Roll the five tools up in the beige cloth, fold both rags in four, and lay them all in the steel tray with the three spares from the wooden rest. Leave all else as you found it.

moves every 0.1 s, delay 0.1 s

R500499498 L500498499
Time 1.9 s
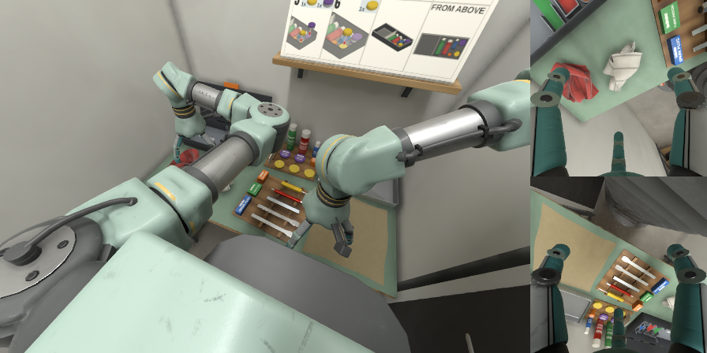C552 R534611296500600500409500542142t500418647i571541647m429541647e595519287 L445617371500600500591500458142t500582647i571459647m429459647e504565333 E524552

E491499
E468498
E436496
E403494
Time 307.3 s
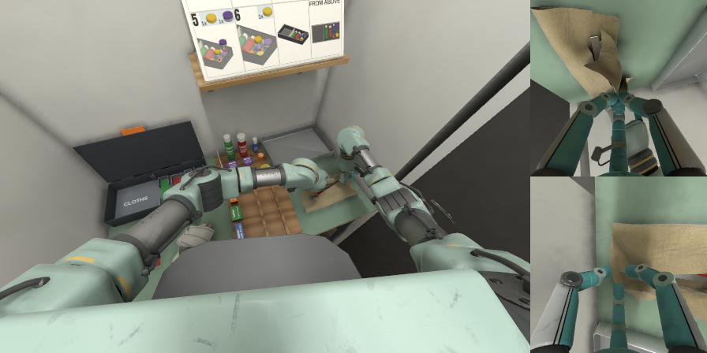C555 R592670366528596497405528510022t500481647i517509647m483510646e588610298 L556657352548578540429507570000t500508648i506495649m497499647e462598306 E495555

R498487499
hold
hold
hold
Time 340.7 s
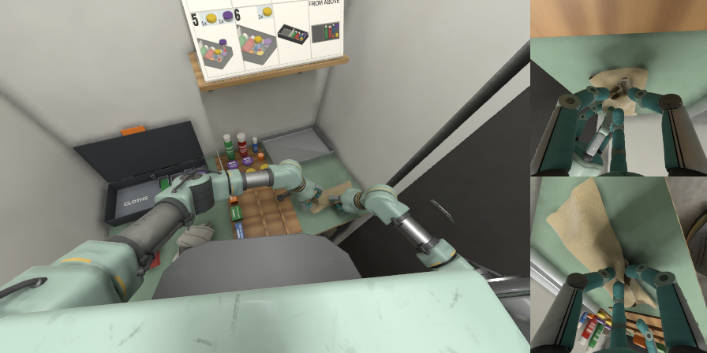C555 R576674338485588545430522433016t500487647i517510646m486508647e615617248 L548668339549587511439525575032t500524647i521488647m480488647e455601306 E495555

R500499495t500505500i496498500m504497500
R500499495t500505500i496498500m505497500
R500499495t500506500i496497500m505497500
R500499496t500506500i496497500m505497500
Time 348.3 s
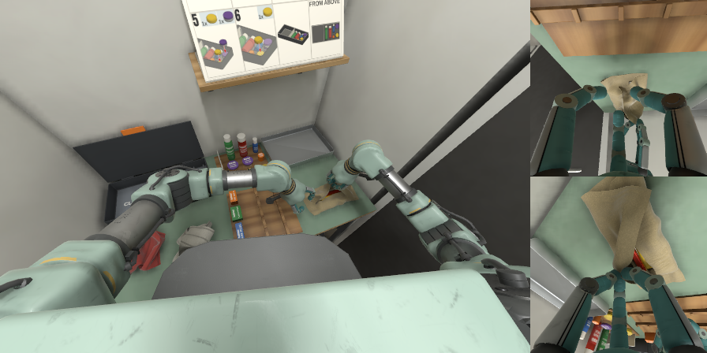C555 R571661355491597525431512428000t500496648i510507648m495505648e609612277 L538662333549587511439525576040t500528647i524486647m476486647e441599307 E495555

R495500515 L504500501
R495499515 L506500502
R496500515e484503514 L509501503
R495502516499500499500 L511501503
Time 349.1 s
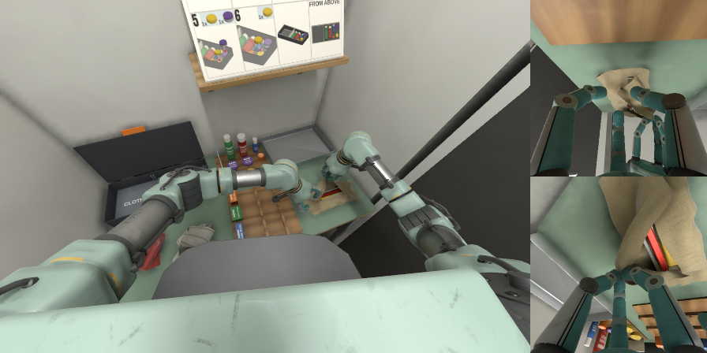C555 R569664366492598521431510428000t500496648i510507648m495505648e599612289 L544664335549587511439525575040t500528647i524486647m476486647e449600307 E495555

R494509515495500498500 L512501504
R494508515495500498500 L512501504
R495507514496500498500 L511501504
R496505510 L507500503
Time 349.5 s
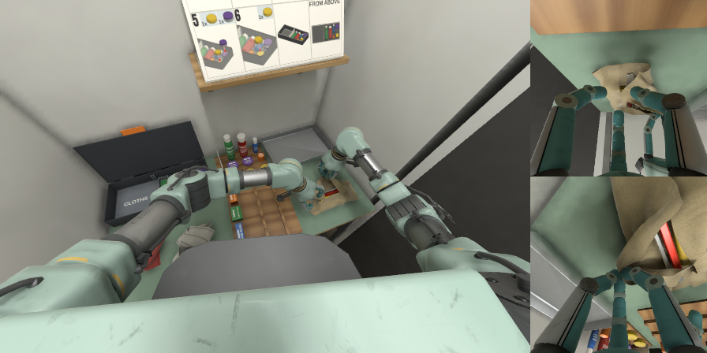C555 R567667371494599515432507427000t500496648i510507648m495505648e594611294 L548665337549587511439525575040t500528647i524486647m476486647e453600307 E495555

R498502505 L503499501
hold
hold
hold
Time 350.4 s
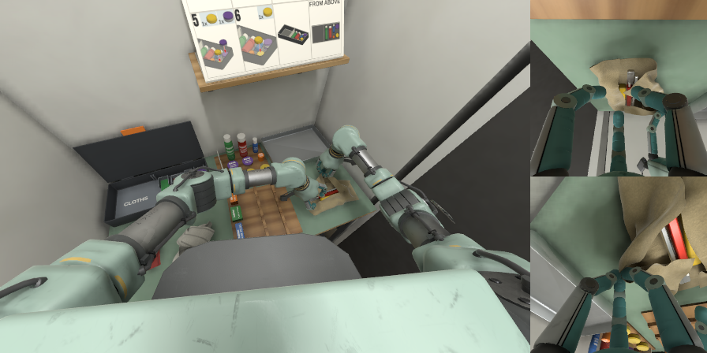C555 R567669373495599514432507427000t500496648i510507648m495505648e590610297 L551666338550586510436529571043t500529647i525485647m474485647e457600306 E495555

L510501501490487495500
L510501501490487495500
L510502502490487496500
L509502501490487496500
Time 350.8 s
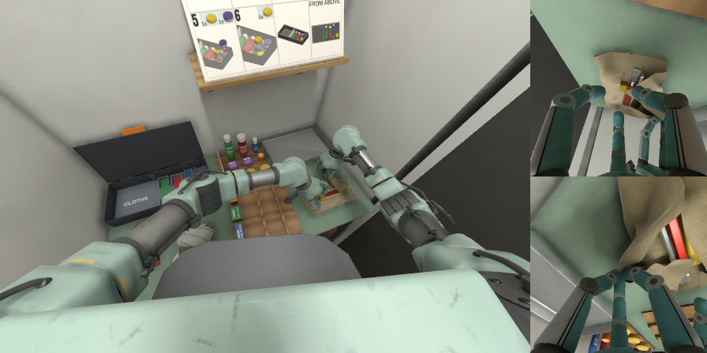C555 R567669373495599514432507427000t500496648i510507648m495505648e590610297 L554666339553584507429540557044t500530647i526485647m474485647e460601305 E495555

L510502501490487496500
L509501501490487495500
L510501501490487495500
L510501501490487495500
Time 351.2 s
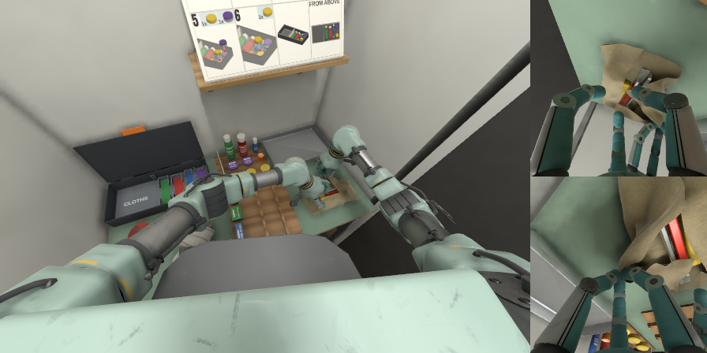C555 R567669373495599514432507427000t500496648i510507648m495505648e590610297 L558668340556583505423549541044t500530647i526485647m474485647e464602303 E495555

L510501501490487496500
L509501501490487496500
L506500500493491497500
hold
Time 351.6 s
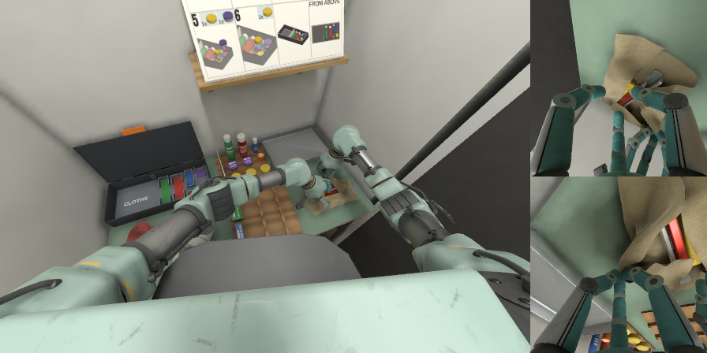C555 R567669373495599514432507427000t500496648i510507648m495505648e590610297 L562669340560580504421557522044t500530647i526485647m474485647e469603301 E495555

hold
hold
L499503498
L500507498
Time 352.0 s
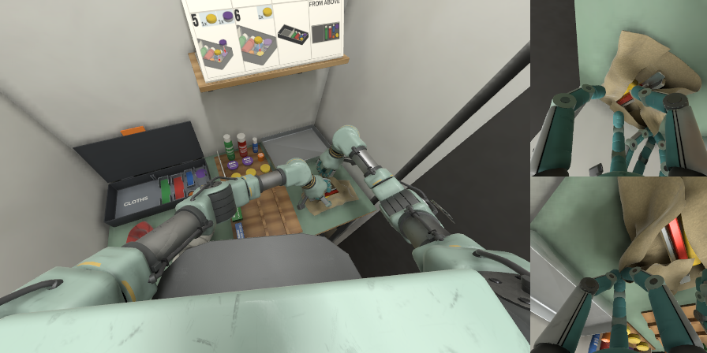C555 R567669373495599514432507427000t500496648i510507648m495505648e590610297 L562669341560580504421558520044t500530647i526485647m474485647e469604301 E495555

L501511498
L501512498
L500511498
L500509497
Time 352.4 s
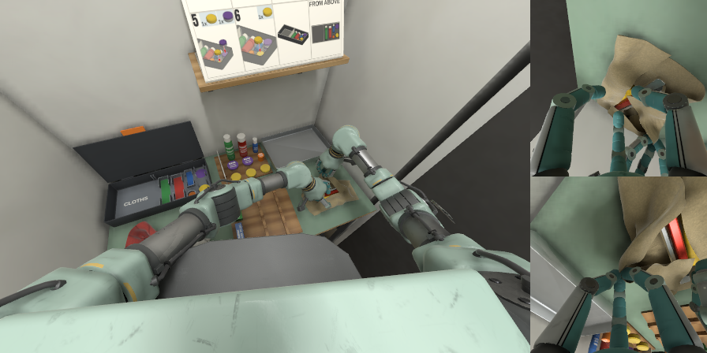C555 R567669373495599514432507427000t500496648i510507648m495505648e590610297 L562673340560580504421558520044t500530647i526485647m474485647e471604299 E495555

L501505495
L502501493
L501499493
L501498493
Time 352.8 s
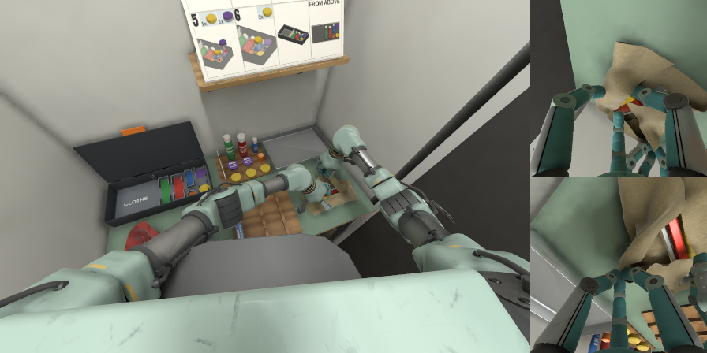C555 R567669373495599514432507427000t500496648i510507648m495505648e590610297 L563675339560580504421558520044t500530647i526485647m474485647e473605298 E495555

L501498493
L501498492
hold
hold
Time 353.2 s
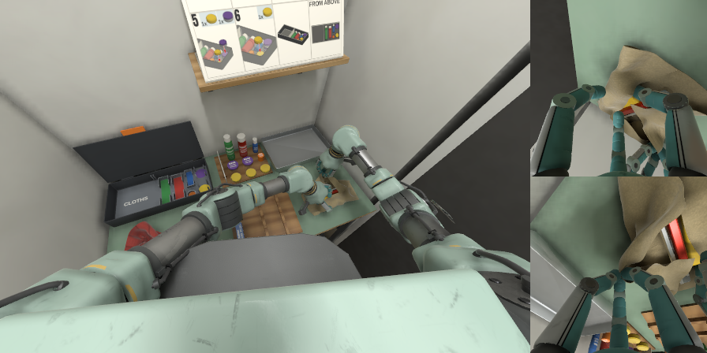C555 R567669373495599514432507427000t500496648i510507648m495505648e590610297 L564675337560580504421558520044t500530647i526485647m474485647e473606297 E495555

hold
L499498498
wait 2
L499498497t500495500i496503500m505503500
hold
L498497496t500495500i496503500
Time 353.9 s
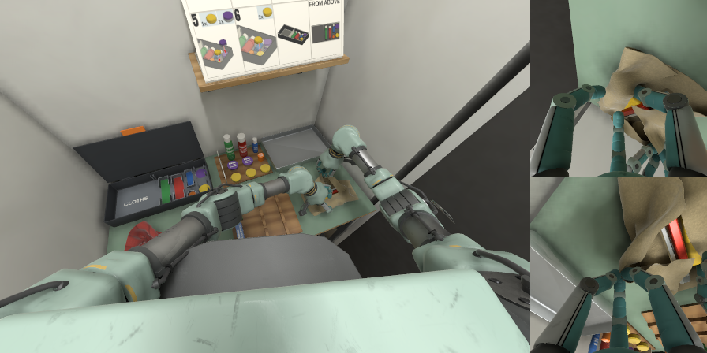C555 R567669373495599514432507427000t500496648i510507648m495505648e590610297 L564675337560580504421558520040t500528647i525486647m476486647e472606297 E495555

Lt500495500i495502500m505503500
L498496498t500495500i495502500m505503500
L498495499t500495500i495502500m505503500
L498495499t500495500i495503500m505503500
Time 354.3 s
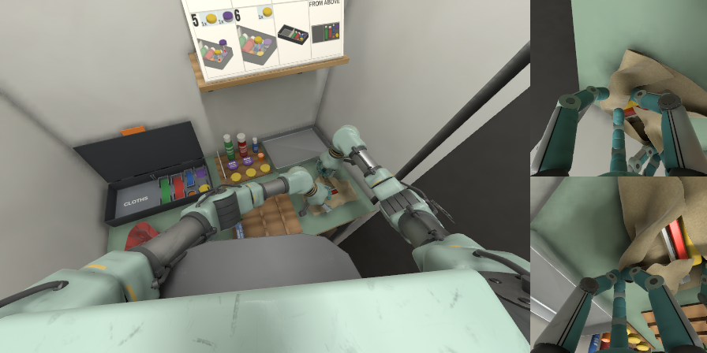C555 R567669373495599514432507427000t500496648i510507648m495505648e590610297 L564675337560580504421558520029t500522647i520488647m481489647e472607297 E495555

L498495499t500495500i496503500m505503500
L497496499t500495500i495503500m505503500
L497497499t500495500i495503500m505503500
L496498499t500495500i495503500m505503500
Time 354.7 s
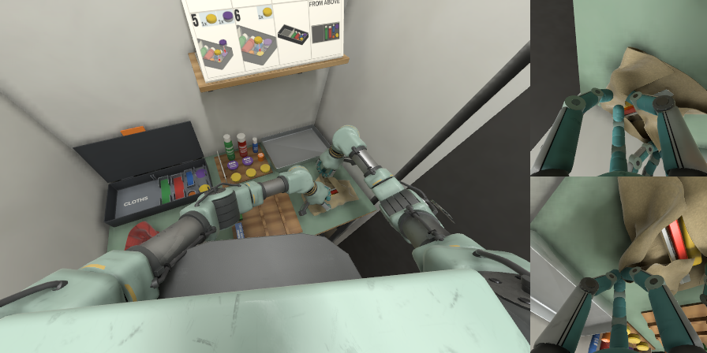C555 R567669373495599514432507427000t500496648i510507648m495505648e590610297 L564674337560580504421558520017t500516647i515491647m486492647e471606298 E495555

L496498499t500495500i495503500m505503500
L495498499t500495500i495503500m505503500
L496499499t500495500i495503500m506503500
L496499499t500495500i495503500m506503500
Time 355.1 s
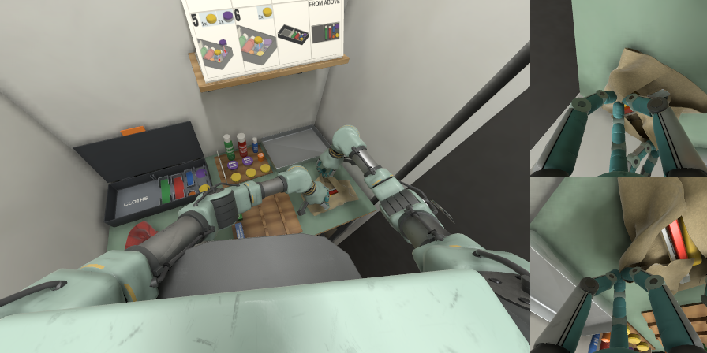C555 R567669373495599514432507427000t500496648i510507648m495505648e590610297 L563674337560580504421558520005t500510647i509495647m491495647e470606298 E495555

L496499499t500494499i494503499m506504499
Lt500493499i494504499m507505498
Lt500496498m505503497
Lt500488493i487509491m515509490
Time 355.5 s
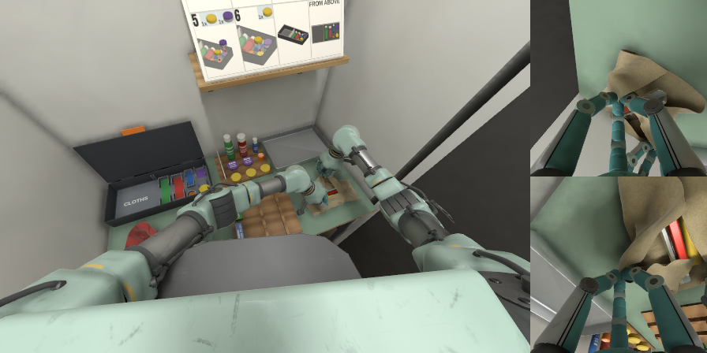C555 R567669373495599514432507427000t500496648i510507648m495505648e590610297 L562674337560580504421558520001t500509649i506495649m494496649e469607298 E495555

Lt500479488i477515482m525515481
Lt500473483i471519474m531519474
Li471519475
hold
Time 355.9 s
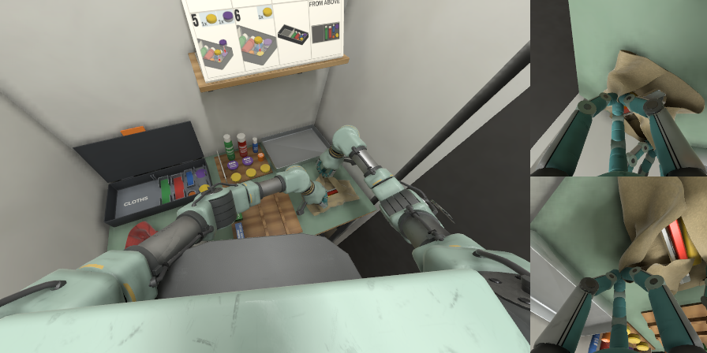C555 R567669373495599514432507427000t500496648i510507648m495505648e590610297 L562674337560580504421558520000t500508648i505495648m495496648e469607298 E495555

hold
L498498500
L497497502
L496497503
L496497504
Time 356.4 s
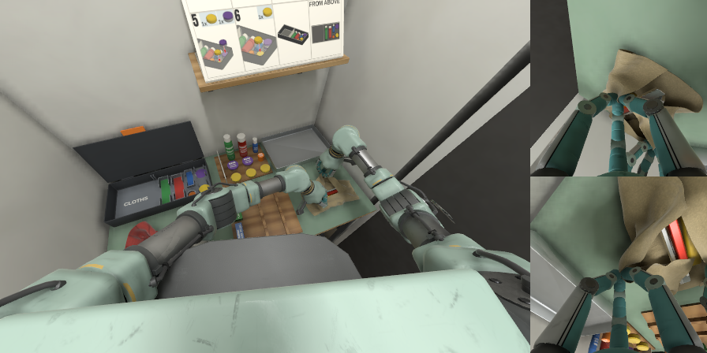C555 R567669373495599514432507427000t500496648i510507648m495505648e590610297 L561674338560580504421558520000t500508648i505495648m495496648e469607298 E495555

L495497504
L495496504
L495497504
L495497504
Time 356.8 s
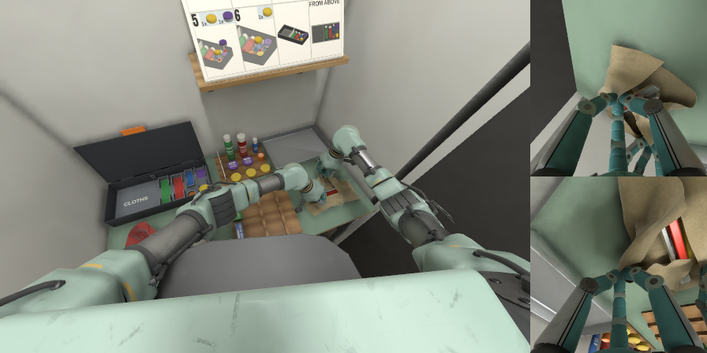C555 R567669373495599514432507427000t500496648i510507648m495505648e590610297 L560673340560580504421558520000t500508648i505495648m495496648e469606299 E495555

L495498504
L495497504
L495498505
L495498505
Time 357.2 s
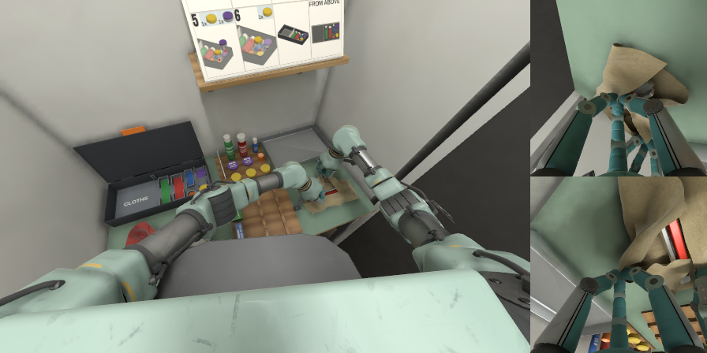C555 R567669373495599514432507427000t500496648i510507648m495505648e590610297 L559673342560580504421558520000t500508648i505495648m495496648e469606299 E495555

L495498505
L495498504
L495498504
L495498504
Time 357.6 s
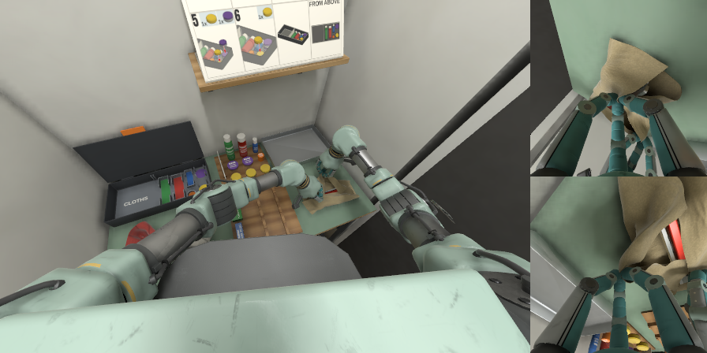C555 R567669373495599514432507427000t500496648i510507648m495505648e590610297 L558673344560580504421558520000t500508648i505495648m495496648e469605299 E495555

hold
hold
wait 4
L498497498
hold
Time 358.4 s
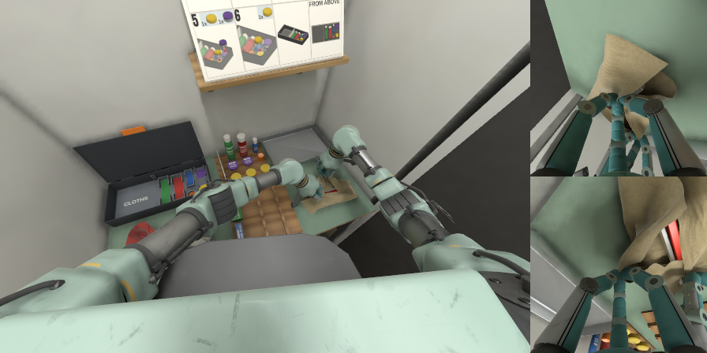C555 R567669373495599514432507427000t500496648i510507648m495505648e590610297 L557673345560580504421558520000t500508648i505495648m495496648e469605300 E495555

hold
hold
L497499500
L496499501
L495499502
